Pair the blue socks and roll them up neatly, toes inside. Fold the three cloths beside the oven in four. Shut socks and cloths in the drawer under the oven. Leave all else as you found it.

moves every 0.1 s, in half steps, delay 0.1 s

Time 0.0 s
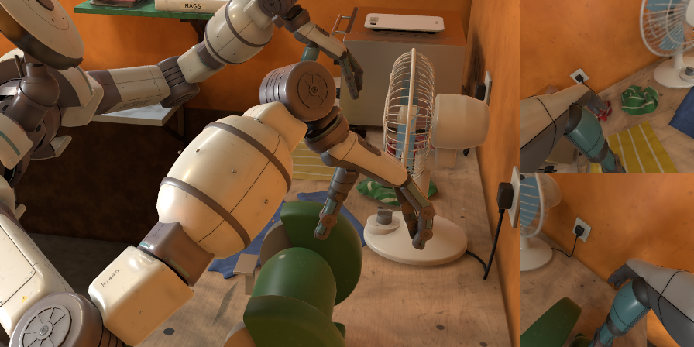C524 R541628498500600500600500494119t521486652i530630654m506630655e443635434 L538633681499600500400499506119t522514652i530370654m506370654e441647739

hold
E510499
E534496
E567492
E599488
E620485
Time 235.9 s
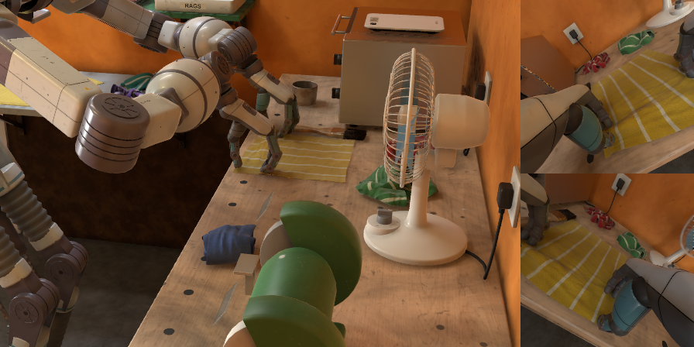C524 R495677673496600501598504481049t521525653i530596654m506594654e432618568 L511678730497600500402497519012t522457653i530426654m506424654e418634828

R498508500497500490500i500501501
R500506502i500500501m500500501
Rt501502500i500501500m500501500
Rt501505499i500497499m500499499
Rt501509499i500494499m500497499
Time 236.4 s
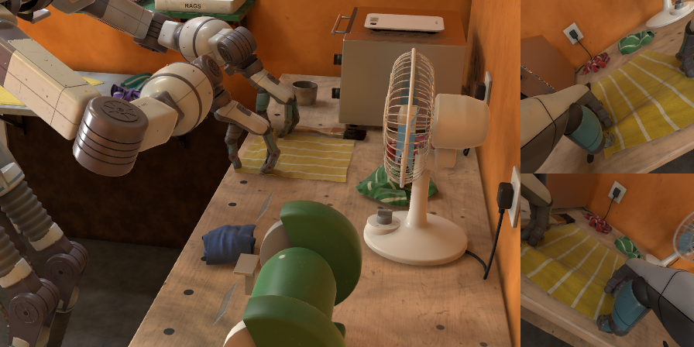C524 R495678673501600500598499481048t521527653i530596655m506594654e432618568 L511678730497600500402497519013t522457653i530426654m506424654e418634828

Rt501509499
Ri500495499
Ri500497500m500498500
Rt500499500
Ri500500501
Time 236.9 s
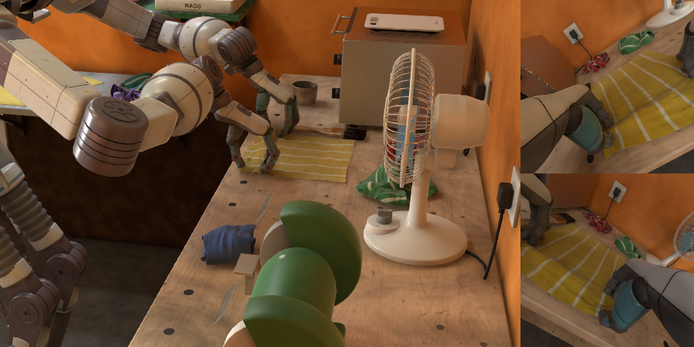C524 R495678673501600500598499481035t522535652i530590654m506590654e432618568 L511678730497600500402497519013t522457653i530426654m506424654e418634828

R502504500t499500500i500499500m500499500
R504504498t500500501
R506506497t500504500i500497500m500498501
R506504497t500507499i500495500m500497500
R508506497t501509498i500494499m500496500
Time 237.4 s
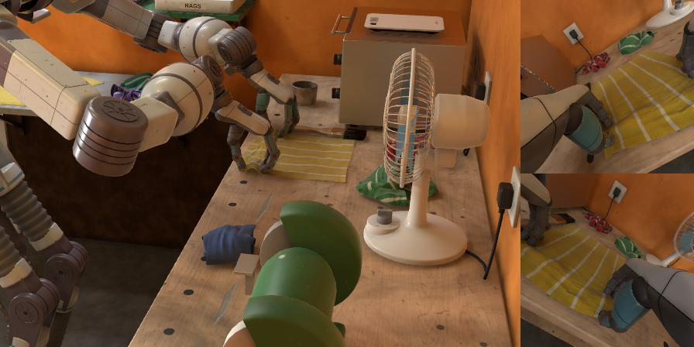C524 R496678673501600500598499481030t522537652i530587654m506588654e432618568 L511678730497600500402497519013t522457653i530426654m506424654e418634828

R508506499t500507498i500494499m500496499
R506504499
R506504499t500503500i500497500m500498500
R506504499
R506504499t500502500i500498500m500498500
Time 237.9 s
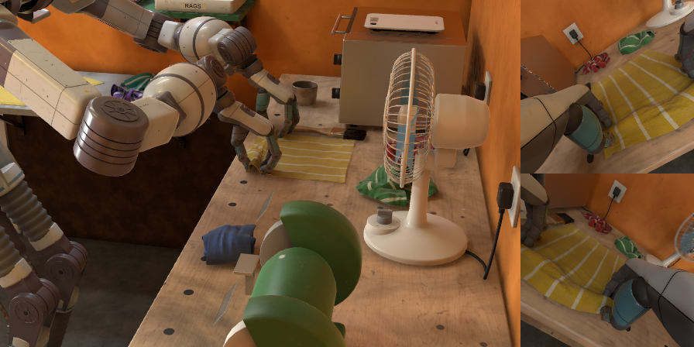C524 R497678672501600500598499481016t522544651i530580653m506583653e432618568 L511678730497600500402497519013t522458653i530426654m506424654e418634828

R506504499t500503500i500498500m500498500
R506504499i500498500
R506502499t500503499m500498500 Lt500497500i500501500m500501500
R506502497i500499500e504492500 L504504500t500494499i500502500m500502500
R508502497i500499500m500498500 L506504499t501490497i500505498m500503499
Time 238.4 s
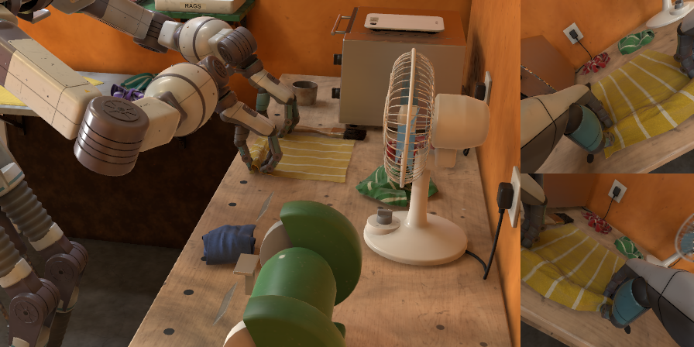C524 R499678672501600500598499481009t522548650i530576653m506579653e432618568 L511678730497600500402497519009t522455653i530427654m506425654e418635827

R508502499t500501500 L506504499t501491497i500505498m500503499
R506502499 L506502499
R506502499 L506502499
R506502499t500501500i500500501 L506502499
R506502499 L506500499
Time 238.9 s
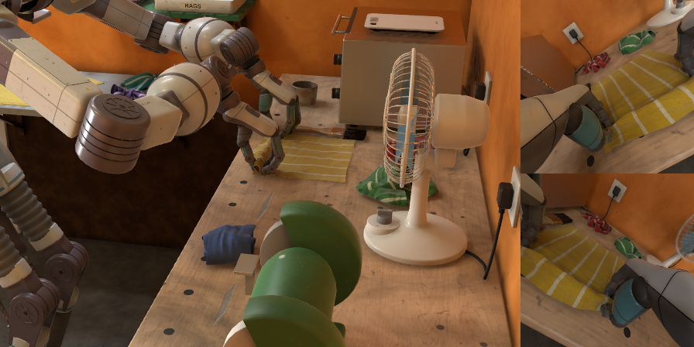C524 R500678672500600500598500481006t523549650i529574653m506578652e433617568 L513678730497600500402497519000t522449651i530430653m506428653e419635827

Rt500502500m500499501
Ri501500500 L502502498
Rt500502500m500498500
Ri500499500
Rt500502500
Rm500499500
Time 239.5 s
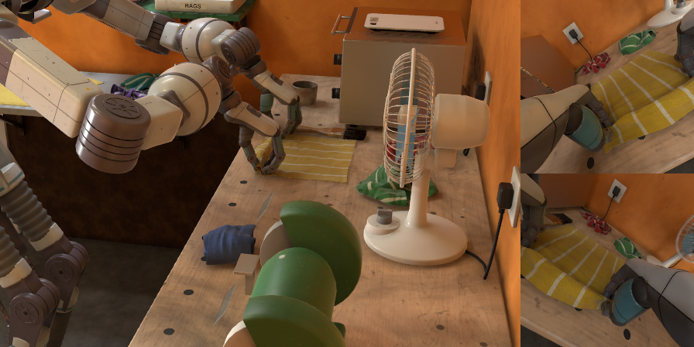C524 R501678672501600500598499481001t523552650i530573653m506574653e433617568 L513678729497600500402497519000t522449651i530430653m506428653e419635826

Ri500499500
Rt500501500i500498500m500498501
Rt500502500
Rm500498500
Rt500503499i500497499
Rm499498500
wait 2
Rt500503499
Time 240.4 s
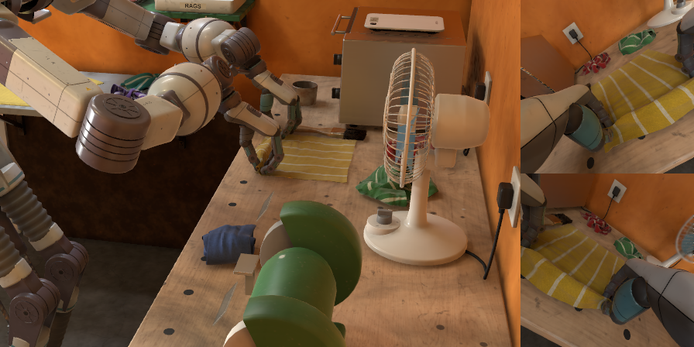C524 R501678672501600500598499481000t523553650i530572653m506572653e433617568 L513678729497600500402497519000t522449651i530430653m506428653e419635826

R502500500 L502498500
R504492500 L504492500
R506484497 L508484499
R510478497 L510478499
R514476497 L514476497
R518474496502500502500 L518476496502500502500
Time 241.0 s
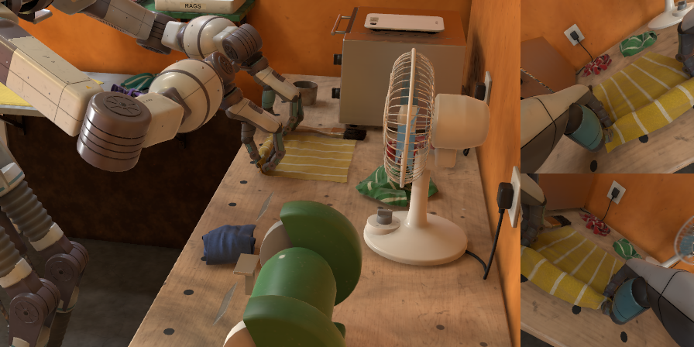C524 R502674671500600500598500481000t523553650i530572653m505572654e433615568 L515675729497600500402497519000t522449651i530430653m506428653e421634825

R524476496503500506500e508480499 L522476496504500506500
R530476493505500508500e510478501 L528474494505500508500
R534476493505500510500e508480501 L533476491505500508500
R539480491505500510500e508484503 L535480491505502510500
R543482490507502509500e511486507 L542482492505502510500
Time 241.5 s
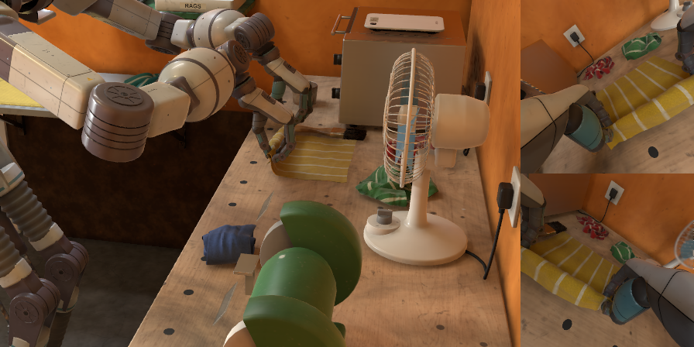C524 R510668670494600503598507481000t523553650i530572653m505572654e436610569 L522668728491600503402491519000t522449651i530430653m506428653e431634818

R543488488507502511500 L543490490507500509500
R545490490505500512500 L545492490507500509500
R547494490505500510500 L545496488507500509500
R545502490507500509500 L545502490505500510500e541490460
R545506490507502509500 L545506490505502508500
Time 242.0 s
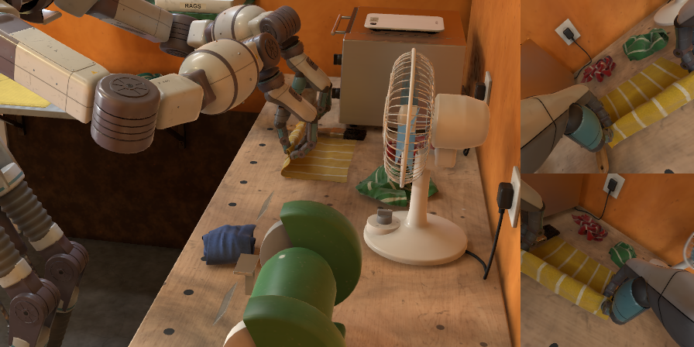C524 R521665667483598508597518481000t523553650i530572653m505572654e439608572 L533666725481598509404480519000t522449651i530430653m506428653e443633807

R543510490505502510500 L542508492507502507500
R539516491505500510500 L537516491507500507500
R535516491505500508500e511498517 L535516491505500508500
R532516493505500508500 L532518493505500508500
R528516496504500506500 L526518494504500506500
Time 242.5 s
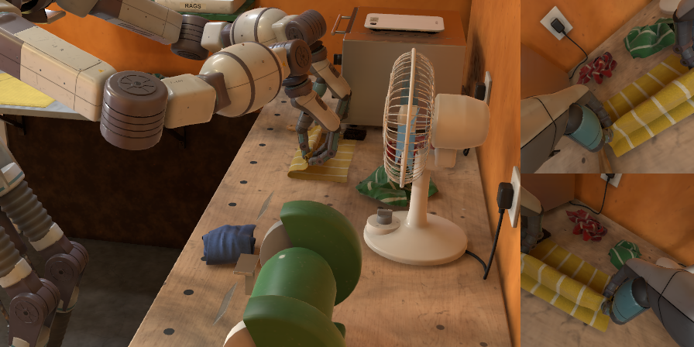C524 R532669665474596513594528482000t523553650i530572653m505572654e442608578 L543669723473595514406471518000t522449651i530430653m506428653e452631796

R524518494504502506500 L522518496502500504500
R520516494503502506500 L518516496502502504500
R516514497502500504500 L516516497502500504500
R510512499502500502500 L510512497502500502500
hold
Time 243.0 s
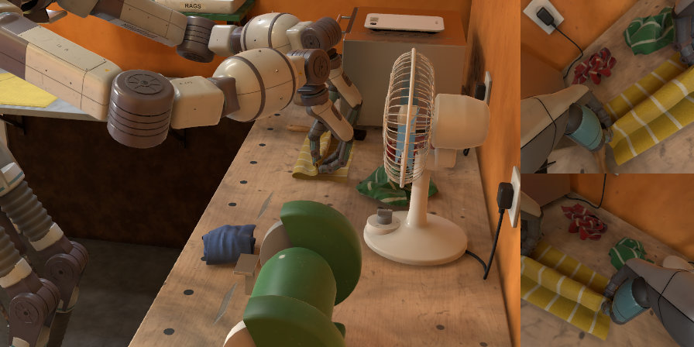C524 R537673664469594516592534482000t523553650i530572653m505572654e444610582 L548674722468593516408466518000t522449651i530430653m506428653e455631791

hold
hold
hold
hold
Rt500501500i500498500 Li500502500
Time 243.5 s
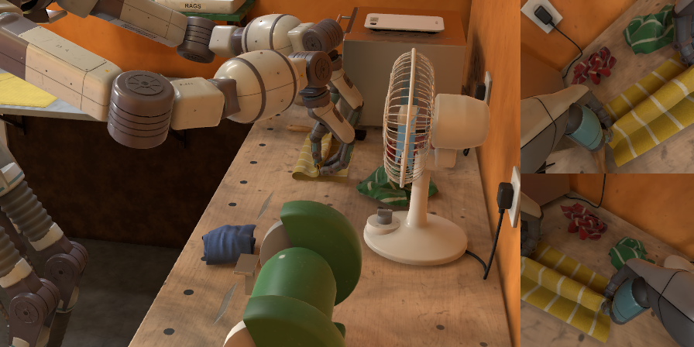C524 R538673664469594517592534482000t523553650i530572653m505572654e444610581 L549674722469594517408466518000t522449651i530430653m506428653e455631791

Rt499500500i500499500m500501500
Rt499499501 Lt500498500i500501500
Rt499495501i500501500m500502500 Lt500503501i500499500m500498501
Rt499490502i500503501m500503501 Lt499509502i500496501m500497501
Rt500490502 Lt499510502i500495501m500497501
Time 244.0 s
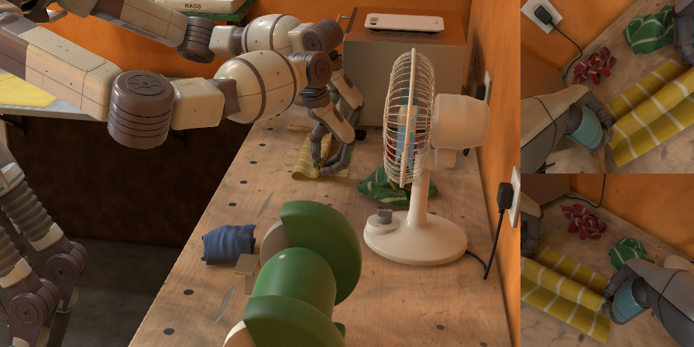C524 R538673664469594517592534482006t521547652i530573654m505574654e444610581 L549674722469594517408466518005t522452652i530428653m506426653e455631791

Ri500502501 Li500496501m500498501
hold
R502500500500500496500t500497500i500502500m500502500 L504500500500500496500t500503500i500498500m500498500
R508500499497500486500 L508498497497500486500
R510500497496500478500t500497500i500502500m500502500 L510498497496500478500t500503500i500498500m500498500
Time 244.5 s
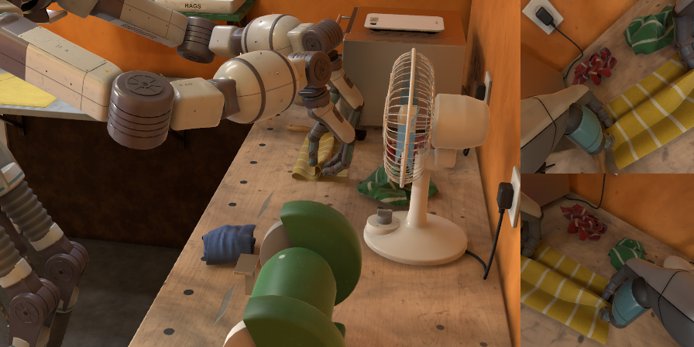C524 R539673664473595516594530482017t521539653i530576654m505577654e443611581 L550674722473595516406470518017t521460653i530423654m506423654e454632792

R510500499496500476500i500502500m500502500 L510498497496500476500
R510502499496500476500t500498500i500502500m500502500 L512500497494500476500t500502500i500498500m500498500
R512502497496500476500e491502485 L512502499494500476500
R514504497496500474500t500498500i500502500m500502500 L512504499494500474500t500502500i500498500m500498500
R512502499494500472500 L512500497494500472500
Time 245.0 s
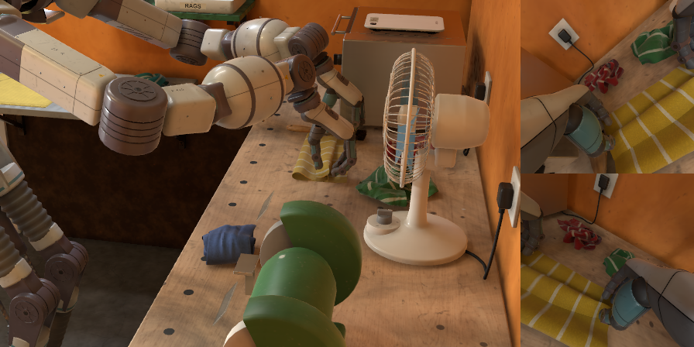C524 R543673663496599512598507481022t521537653i530579654m505579654e440612576 L554674721495599511402493519022t521463653i530421654m506421654e448636798

R510504497494500474500t500498500i500502500m500502500 L510502497496500474500t500502500i500498500m500498500
R512500497496500474500 L510504497496500474500e476512522
R512502497496500476500 L510502497494500474500
R512504499496500478500 L512502497494500478500
R514500499496500480500e494510497 L514498497496500480500
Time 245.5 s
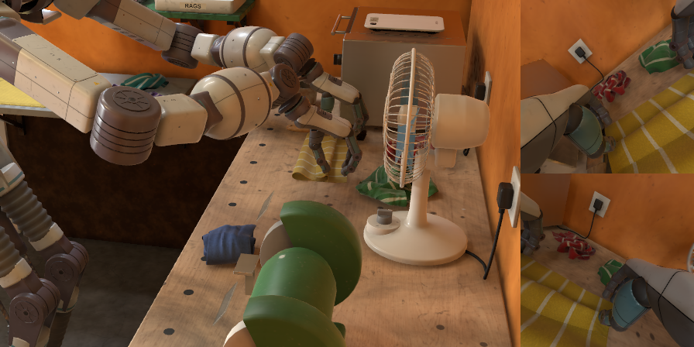C524 R547674662518598507597483482026t521535653i530581654m505581654e437616574 L558674720518598507403517518026t521465653i530419654m506419654e441640802

R516498497496500480500e494508497 L514500499496500480500
R516498497496500480500e494512499 L514500499496500480500
R514500497496500480500e492514501 L514500497496500480500
R512496497496500482500e494512501 L514496495496500482500
R514486497499500486500e498506498 L514484497497500486500
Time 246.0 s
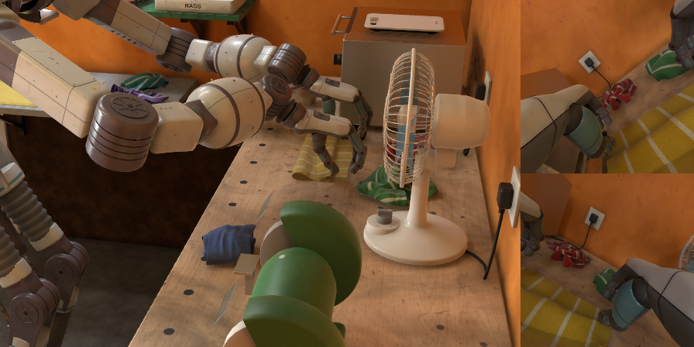C524 R552673661535594504592466482026t521535653i530581654m505581654e435619573 L563673719535593504408534517026t521465653i530419654m506419654e437643803

R514480497499500488500e500502498 L512480497499500488500
R514476497497500488500e500498500 L512476499499500488500
R504472500t500499500i500501500m500501500e502492498 L506472499t501501500i500499500m500499500
R490466503500500502500e503482494 L492466503500500502500
R482462504503500510500i500501500e505474490 L482460504501500510500t500501500m500499500
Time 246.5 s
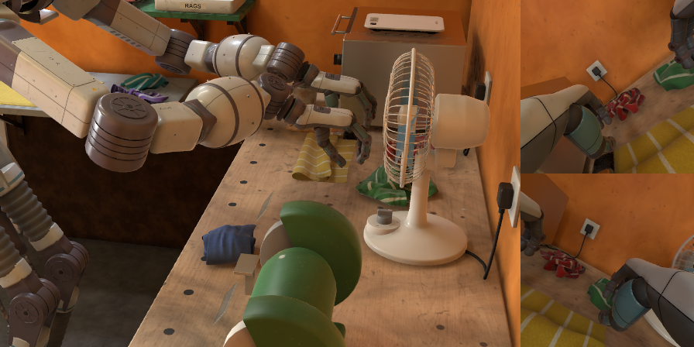C524 R553666661541591503590460483027t521534653i530582654m505582654e436617572 L565666719541591503410540517028t521466653i530418654m506418654e438643804

R480458504503500512500 L480458504501500512500
R480462504503500512500t500499500i500501500m500501500 L480462504503500512500t500501500i500499500m500499500
R482460504501500512500 L482460506503500512500
R486470503501500510500 L486470503503500510500
R492486503 L494486501501500506500
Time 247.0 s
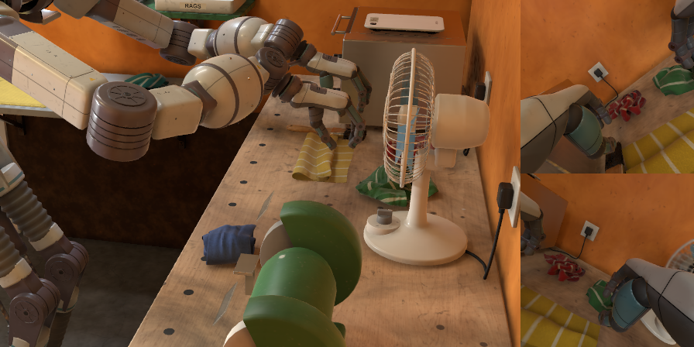C524 R548655662532595504593469482029t521533653i530583654m505583655e437611570 L559655720532595505407531518030t521467653i530417654m506417654e441637806

R498498500
L500500500
hold
hold
R492502503500500502500t501502500i500499500m501498500 L492502501500500502500t500499500m500501500
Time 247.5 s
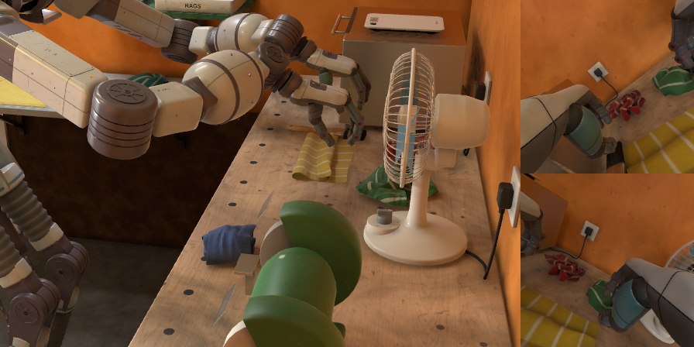C524 R548655662531595505594470482029t521533653i530583654m505583655e437611570 L559655720531595504406530518030t521467653i530417654m506417654e441636806

R484506505498500504500t501505500i500495500m501494500e502494500 L486504503500500504500t500496500i500504500m500505500
R479508508498500504500t500509500i500492500m500491500e502494500 L480506504499500506500t500492500i500507500m500508500
R477506508499502506500t500510500i500490500m500495500 L474508504497502506500t500490500i500510500m500510500
R473510508497502506500t500504500i500495500m500495500 L470512505497502508500t500492500i500506500m500505500
R469512511497500506500t500504500i500496500m500495500 L468514505499500508500t500497500i500504500m500504500
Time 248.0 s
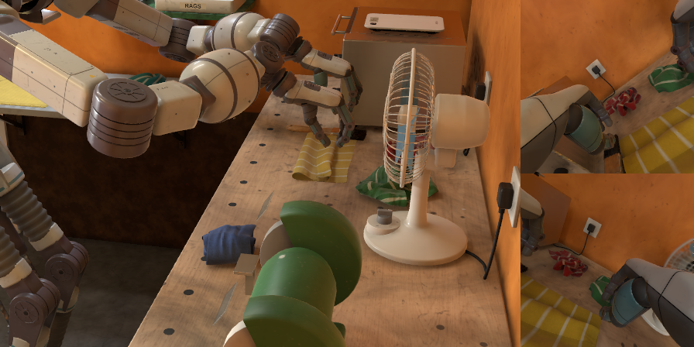C524 R542657663527596503595474482010t521543653i530573655m506575655e437610570 L553657721526597502405525518010t521457653i530426654m506427654e438636809

R467518513497500508500t500502499i500498499m500498499 L466516505499500510500t500502500i500499500m500501500e487494517
R467522511497502510500t500501500i500499500m500499500 L466522505497502510500t500498499i500502499m500502499
R467524513497502510500t500501500i500499500m500499500 L468526505497502510500t500500501i500501500m500501500
R469530511497502510500t500505498i500497499m500497499 L468532507497500512500t500501500i500499500
R475532508497500508500t500500499i499500500m500499500e503504506 L474530506497500512500t500496499i500502500m500502500
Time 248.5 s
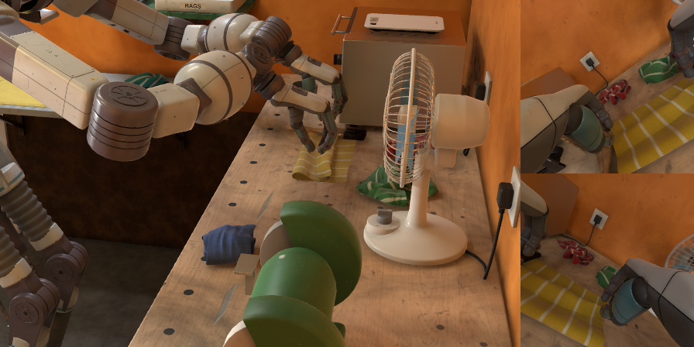C524 R533663667519598500596481481003t522546653i530570654m506571654e437613572 L543664722517599500403517518008t521457653i530427654m506429654e434636813

R478534506497500508500t500499501i500500501 L478534504497500510500t500498500i500500501m500501500
R484534505497500508500i500501501 L484536501497502508500t500501500i500499500
R488536505497502506500 L488536501497502508500t500497499i500502499m500501499
R492534503 L492532503t500500501i500502500m500499500
R496530500 L494530503t500498500i500502500m500501500
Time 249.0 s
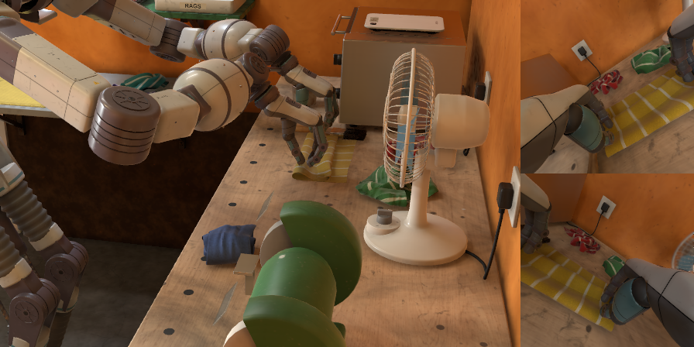C524 R528673668514599497597486481005t521545654i530571655m506571654e437616574 L539673723509600498402510519004t522453653i530429654m506430654e431638814

R498522500 L498524500t501495499i500503499
R498518500t500499500i500501500m500501500 L500520500t500503500i500498500m500497500
R500514500500500502500t500498500i500502500m500502500e502498500 L502512498
R504506500500500504500t500499500i500501500m500501500 L504506498500500502500
R508502499503500506500t500495500i500504500m500504500 L506502499502500504500t500504501i500496501m500497501
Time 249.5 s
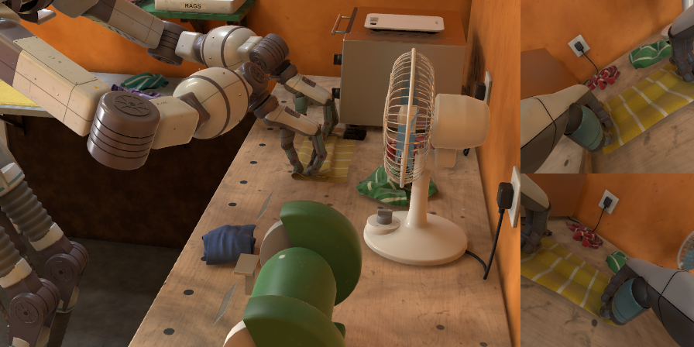C524 R528677668512599497597487481007t521544653i530572655m506572654e437617574 L539677723509600498402509519008t521456653i530428654m506427654e431640814

R508502499t500498500i500501500m500501500 L506502499502500504500t500503500i500498500
R508502497500500504500t500495500i500504500m500504500 L506500499500500504500t500507500i500495500m500495500
R508502499500498504500t501497500i500501500m500501500 L508500499t500503500i500499500m500499500
R508502499t501494500i500504500m500504500 L508502499500500502500t500506500i500497500m500496500
R508500497500500502500t501497500i500501500m500501500 L508502499t500503500m500498500
